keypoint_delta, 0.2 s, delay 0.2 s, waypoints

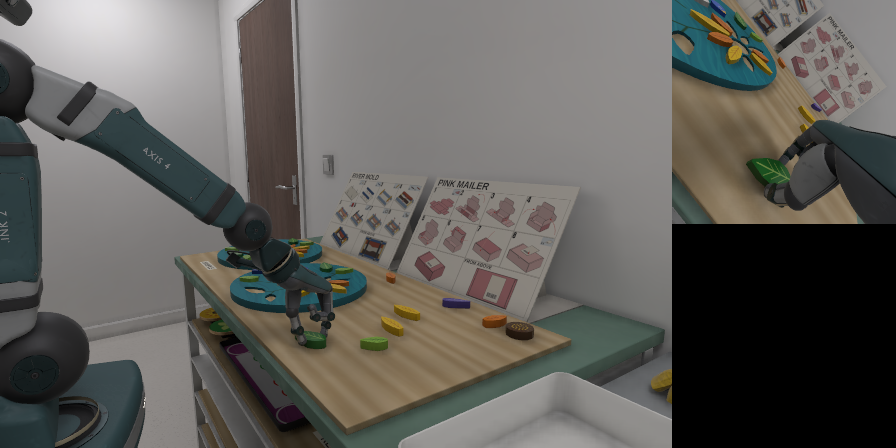R -50 328 738, 5 100 -8, 80 1 60, 18, tips 15 24 124, 15 70 126, 6 44 70. Base. Camera 362, 0 17 98, 100 3 0

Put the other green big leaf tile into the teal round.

R510500481486500552470500524t500506499i501494499m500500498 B500500500
